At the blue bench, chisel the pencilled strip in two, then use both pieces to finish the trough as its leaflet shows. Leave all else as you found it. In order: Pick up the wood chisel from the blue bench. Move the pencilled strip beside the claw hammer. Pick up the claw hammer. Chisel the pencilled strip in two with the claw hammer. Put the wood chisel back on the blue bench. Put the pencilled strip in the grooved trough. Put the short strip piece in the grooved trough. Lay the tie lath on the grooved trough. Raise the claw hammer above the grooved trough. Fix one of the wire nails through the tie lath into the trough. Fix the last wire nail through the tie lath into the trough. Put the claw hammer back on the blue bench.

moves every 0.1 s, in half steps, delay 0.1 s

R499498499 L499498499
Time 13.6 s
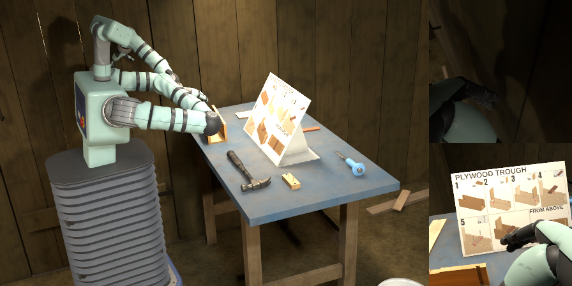C525 R460676757510567574598508480080t513490603i518589604m503590605e475672677 L371655846518576562594469511081t513510603i518411604m503411605e429665790

B501498499
B503493497
B505486495
B507478492
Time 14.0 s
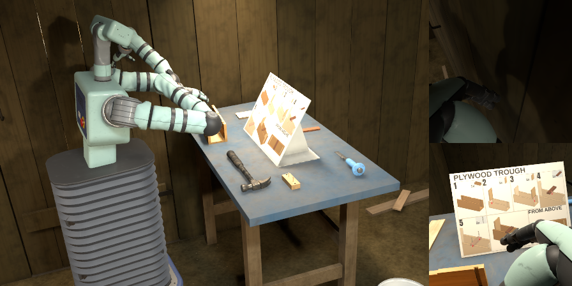C525 R461676755511567573598507479080t513490603i518589604m503590605e476672676 L372656845518577562594469511081t513510603i518411604m503411605e431665789

B510471489
B513465486
B515459484
B516453482
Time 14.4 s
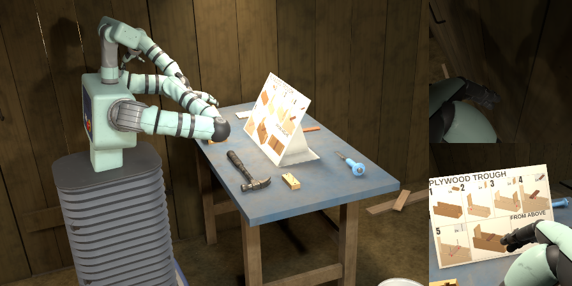C525 R473676740513567573597508476080t513490603i518589604m503590605e483672662 L388656833520576561595469507081t513510603i518411604m503411605e442665776

R497496497 L497496497 B518448479
B519444478
B520440477
B521437475
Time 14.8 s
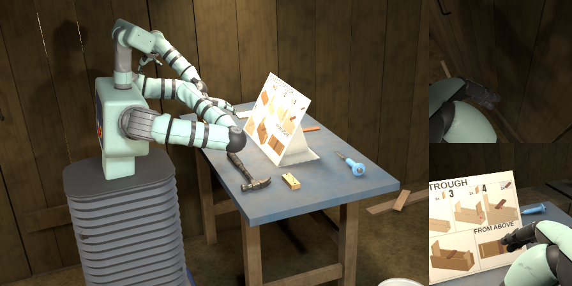C525 R491676715518567572595508470080t513490603i518589604m503590605e496672637 L412656813524576560595469501081t513510603i518411604m503411605e461665754

B522435474
B523433474
B523433474
B523434474
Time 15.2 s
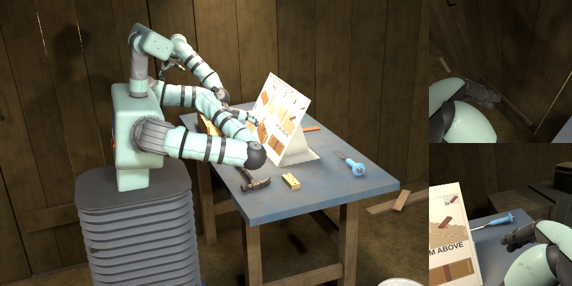C525 R511676682523567570592508462080t513490603i518589604m503590605e510672604 L440656786529576558595469493081t513510603i518411604m503411605e484665724

B522435475
B522436475
B521439476
B520443478
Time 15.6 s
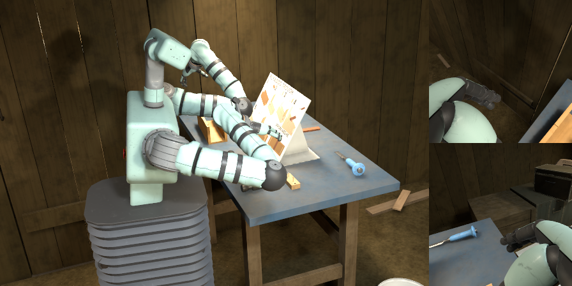C525 R528676647529567568589508455080t513490603i518589604m503590605e521672570 L465655756533576555594469486081t513510603i518411604m503411605e505665691

B518447479
B516451481
B515457483
B513463486
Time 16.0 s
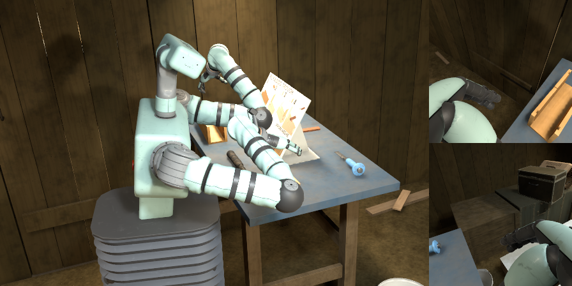C525 R539676619533567567586508450080t513490603i518589604m503590605e528672542 L484655732536576553593469480081t513510603i518411604m503411605e520665663

B511470488
B509476491
B506483494
B503491496
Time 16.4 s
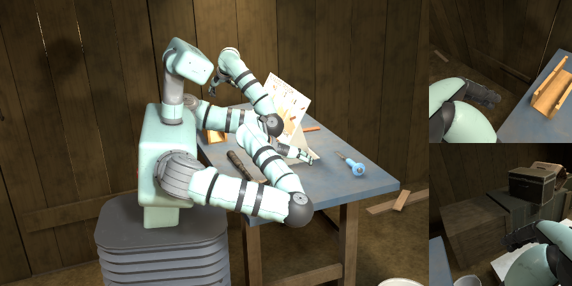C525 R545676603535567566584508447080t513490603i518589604m503590605e532672525 L493655718538576552592469477081t513510603i518411604m503411605e528665647

hold
hold
hold
hold
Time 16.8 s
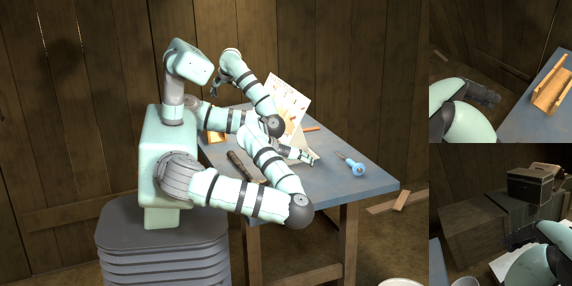C525 R545676602536567565584508446080t513490603i518589604m503590605e532672522 L494656717539576552592469477081t513510603i518411604m503411605e529665644

hold
hold
hold
hold
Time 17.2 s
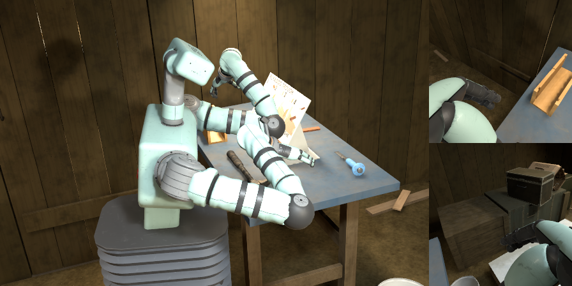C525 R546676601535567565584508446080t513490603i518589604m503590605e532672522 L494655717539576552592469477081t513510603i518411604m503411605e529665643

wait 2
Li501500500
Li502500500m501500500
Lm502500500
hold
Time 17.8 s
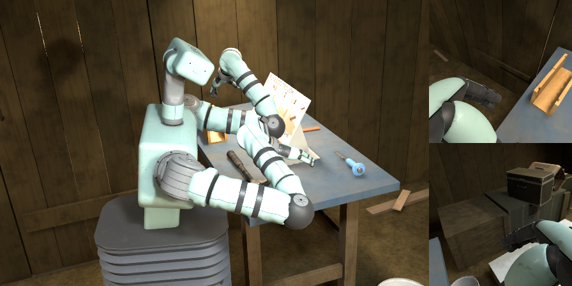C525 R546676602535567565584508446080t513490603i518589604m503590605e532672522 L494655717539576552592469477081t513510603i520411604m505411605e529665644

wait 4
L496494501501498501500
L490482507507494507500e499506501
L483464517517486517500e497510503
L478442527529480527500e498516507
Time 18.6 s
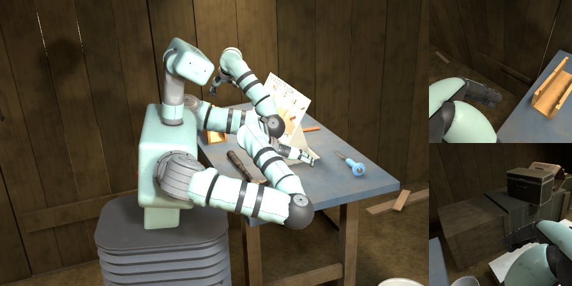C525 R546676602535567565584508446080t513490603i518589604m503590605e532672522 L493654718536576554593472478081t513510603i520411604m505411605e529665644

L478414532543476536500e497520511
L488382534559474540500e496524515
L508350528577476542500e493526518
L537324515593486544500e494532520
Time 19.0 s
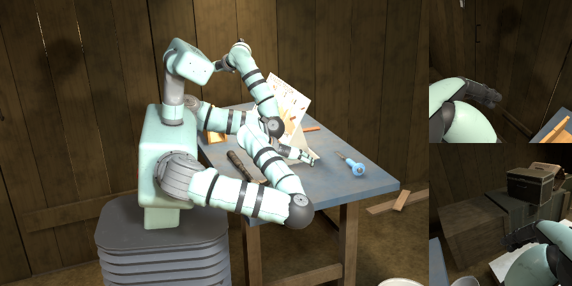C525 R546676602535567565584508446080t513490603i518589604m503590605e532672522 L489635725507561579600501491081t513510603i520411604m505411605e529668647

L575310497604500547500e491534522
L616312473608514548500e490536524
L655330447607532547500e488536525
L681366425598546550500e488536525
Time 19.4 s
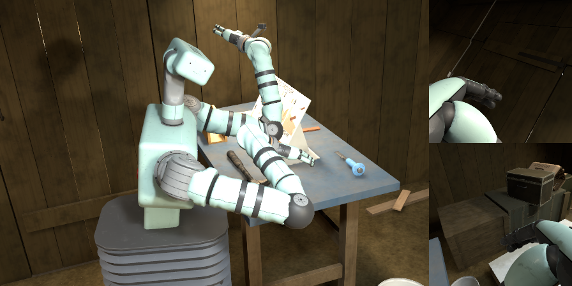C525 R546676602535567565584508446080t513490603i518589604m503590605e532672522 L504594725496492600594534507081t513510603i520411604m505411605e528672651

L692406411586554551500e488534525
L687446408571558551500e488530525
L665480415554556547500e488526522
L634502428538548542500e491520520
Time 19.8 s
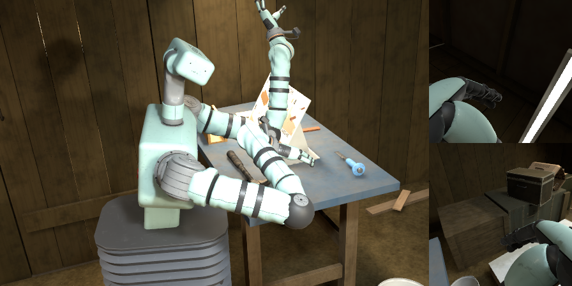C525 R546676602535567565584508446080t513490603i518589604m503590605e532672522 L546571706541442570579561505081t513510603i520411604m505411605e526677655

L594512445525536531500e493516515
L556510465517522520500e496510510
L521504485507510510500e497504508
Le498502507
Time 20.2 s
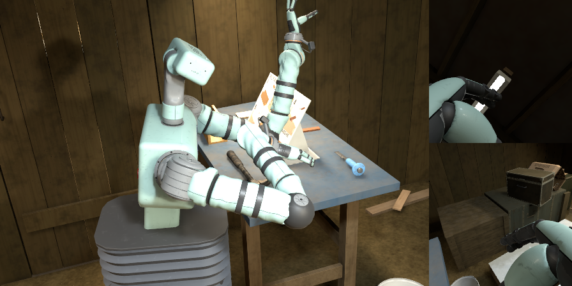C525 R546676602535567565584508446080t513490603i518589604m503590605e532672522 L570572693570443543563577500081t513510603i520411604m505411605e525680657

hold
hold
hold
hold
L496494499
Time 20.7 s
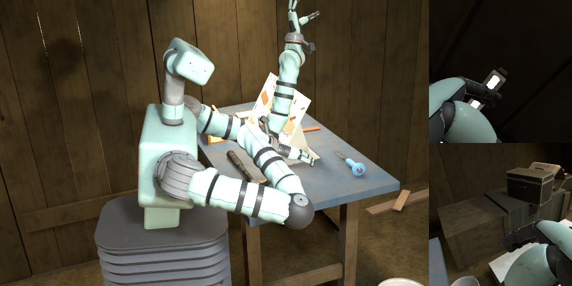C525 R546676602535567565584508446080t513490603i518589604m503590605e532672522 L570573693571444542562578499081t513510603i520411604m505411605e525680657

L493492498
hold
hold
hold
L503498494501502501500
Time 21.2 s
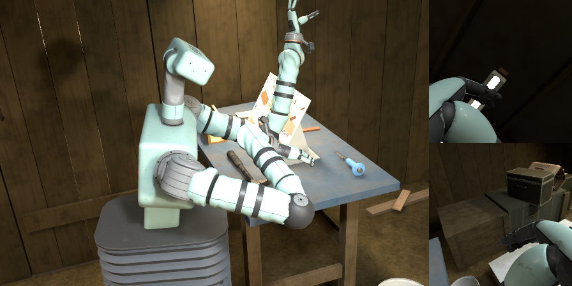C525 R546676602535567565584508446080t513490603i518589604m503590605e532672522 L570572693571444542562578499081t513510603i520411604m505411605e525680657

L527504479507510510500
L567520457515522524500
L610548435522536543500
L644588416526548561500e490516538
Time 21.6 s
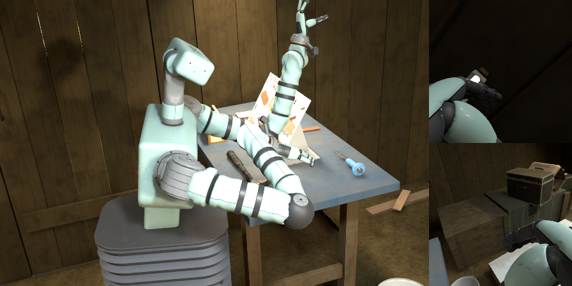C525 R546676602535567565584508446080t513490603i518589604m503590605e532672522 L581576686582451529551586499081t513510603i520411604m505411605e525681658

L665642406524556582500e485520551
L665706415517554604500e481520552
L641762436505546620500e478520555
L598802469498530630500e477518556
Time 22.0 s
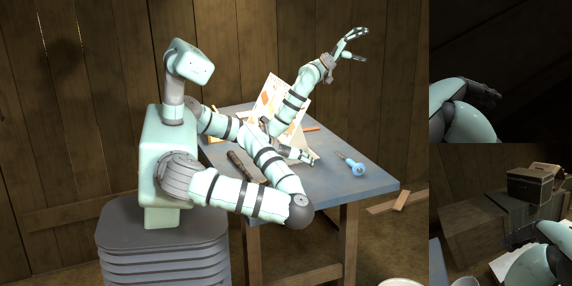C525 R546676602535567565584508446080t513490603i518589604m503590605e532672522 L617615665599512488489599504081t513510603i520411604m505411605e522685666

L547820508494510634500e477516553
L495806541494492629500e477512551
L455772566497478617500e478508544
L431714575500470598500e483502534
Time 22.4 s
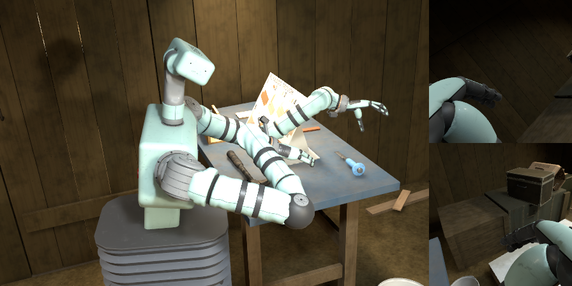C525 R546676602535567565584508446080t513490603i518589604m503590605e532672522 L623685669547586482412548501081t513510603i520411604m505411605e516690677

L427654568503472575500e488500525
L443598550505478551500e494498514
L469546525504488527500e501496504
L489512508e503494500
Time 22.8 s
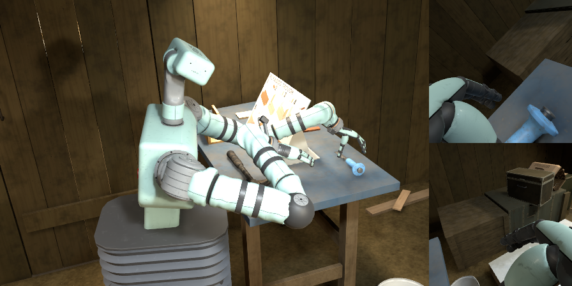C525 R546676602535567565584508446080t513490603i518589604m503590605e532672522 L609717682504599488401502483081t513510603i520411604m505411605e512692684

hold
hold
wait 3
L499494496
hold
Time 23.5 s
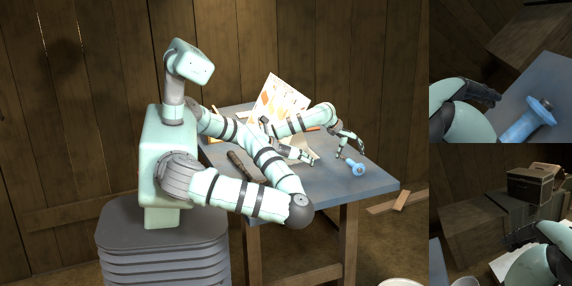C525 R546676602535567565584508446080t513490603i518589604m503590605e532672522 L608718683502599489401500483081t513510603i520411604m505411605e512691684

hold
hold
L513526504t500496501i500507501m500504500
L525554506t500490501i500513501m500510500
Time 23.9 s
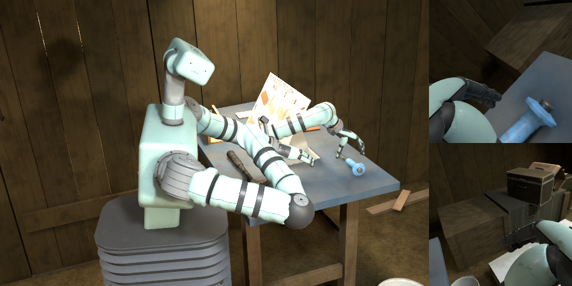C525 R546676602535567565584508446080t513490603i518589604m503590605e532672522 L609718683502599489401500483081t513510603i520411604m505411605e512691684

L518550502t500489501i500514501m500512500
L506536500t500487500i500511500m500512500
L499528499t500489500i500510500m500512500
L496526499501500499500t500489500i500504500m500511500
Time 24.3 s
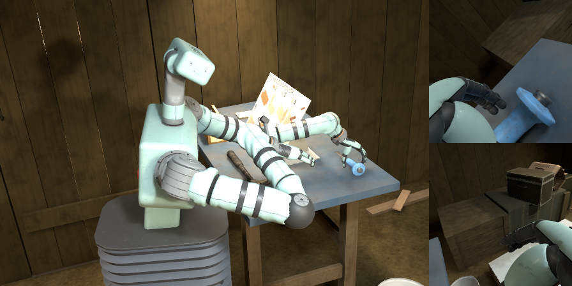C525 R546676602535567565584508446080t513490603i518589604m503590605e532672522 L612729684501599489401500483058t513497605i520428606m505424605e515689681

L496514499t500494500i500504500m500505500
Lt500499500i500501500m500501500
Lt500494499i500505499m500503499
Lt500499500i500501500m500502500
Lt500495500i500503500m500504500
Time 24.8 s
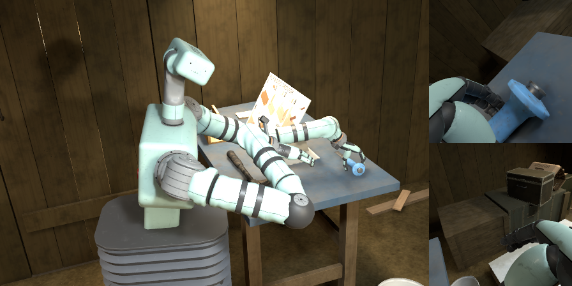C525 R546676602535567565584508446080t513490603i518589604m503590605e532672522 L612732684502599489401500483044t513489604i520433605m505432605e515690680

Lt500499500m500501500
Lt500496500i500505500m500505500
Lt500496500i500505500m500505500
Lt500496500i500505500
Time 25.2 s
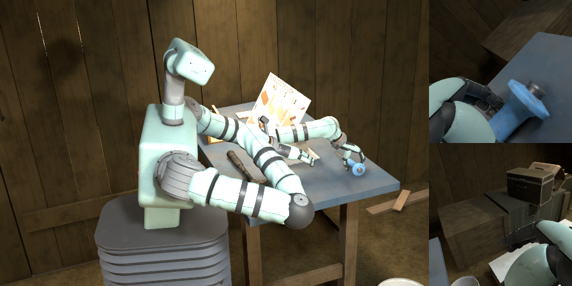C525 R546676602535567565584508446080t513490603i518589604m503590605e532672522 L612732684502599489401500483037t513485604i520436605m505436605e514690680

Lt500496500i500505500m500505500
Lt500496500i500505500m500505500
Lt500496500i500505500m500505500
Lt500496500i500505500m500505500
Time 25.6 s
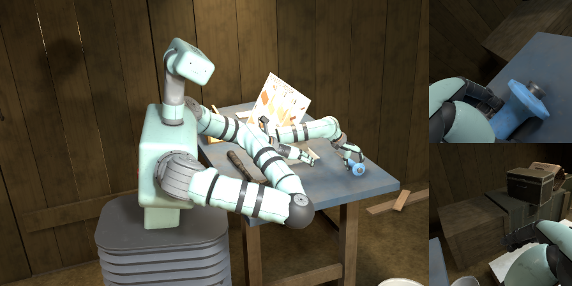C525 R546676602535567565584508446080t513490603i518589604m503590605e532672522 L612732684502599489401500483026t513481604i520443605m505442605e514690680

Lt500496500i500506500m500505500
Lt500496500i500506500m500505500
Lt500501500i500501500m500505500
Lt501488497i499506498m500505498
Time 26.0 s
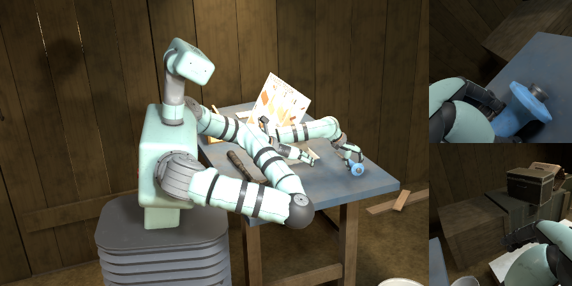C525 R546676602535567565584508446080t513490603i518589604m503590605e532672522 L612732684502599489401500483017t513477605i520448606m505447605e514690680

Lt502474490i498512495m499510494
Lt504465482i497517492m499514491
Lt503471485
Lt503483491i498515493m500508496
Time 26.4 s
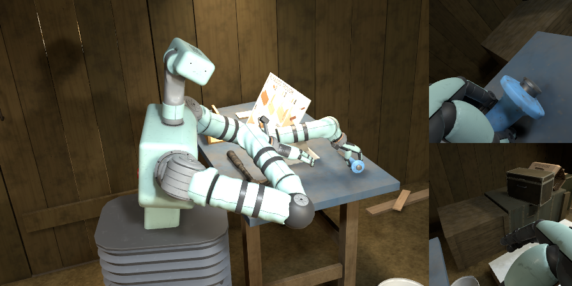C525 R546676602535567565584508446080t513490603i518589604m503590605e532672522 L612733684502599489401500483000t513462600i519454603m505456601e514690680

Lt502486494m500507498
hold
Lt502484492i501516493
Lt502482491m499506497
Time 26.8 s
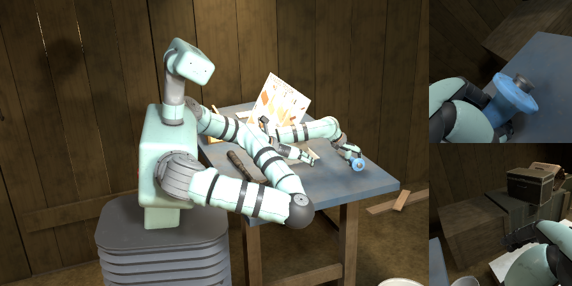C525 R546676602535567565584508446080t513490603i518589604m503590605e532672522 L612733684502599489401500483000t513463600i515454603m505459601e514690680

hold
Li500516493m499507496
hold
hold
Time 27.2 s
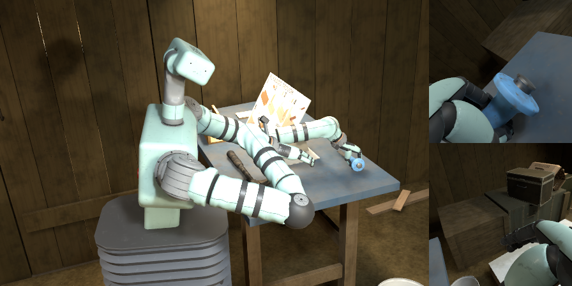C525 R546676602535567565584508446080t513490603i518589604m503590605e532672522 L612733684502599489401500483000t513463600i517454603m505459601e514690680

hold
Li498515493m499508495
L496494499
hold
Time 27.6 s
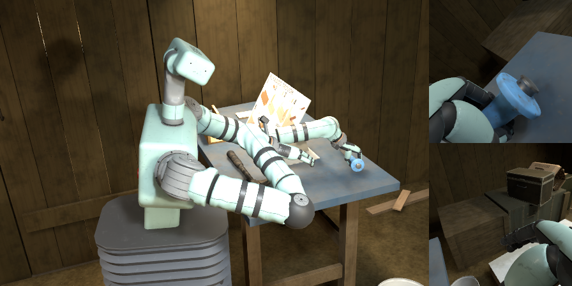C525 R546676602535567565584508446080t513490603i518589604m503590605e532672522 L612733684502599489401500483000t513463600i518455603m505459601e514690680

hold
Lt500484493i498513495m498507496
Lt499488496i499507498m498507495
Lt499502502i500492503m498508487
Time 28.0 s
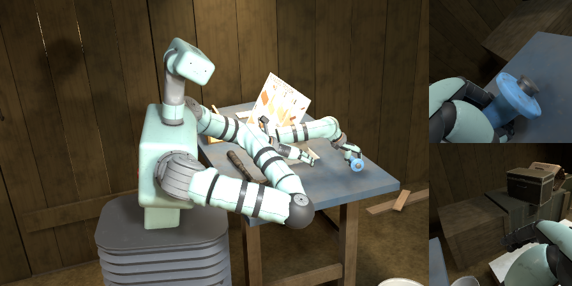C525 R546676602535567565584508446080t513490603i518589604m503590605e532672522 L612732684502599489401500483000t514463601i518455604m506460601e514690681

Lt498527506i498470504m498508475
Lt498542503i497463501m500503467
Lt500538500i497472498m501498475
Lt501524497i498484496m501496486
